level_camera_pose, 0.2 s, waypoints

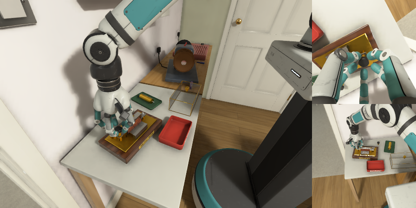R -119 344 344, 1 100 0, -92 1 40, 32, tips 0 -24 147, 23 -8 147, 14 20 147, -14 19 147, -23 -7 147. Camera 443, 1 59 81, 100 -2 0
R470586336501600500408501540032t500500500i500500500m500500500r500500500l500500500

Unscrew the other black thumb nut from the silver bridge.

R470586336500600500435500576032t500499500
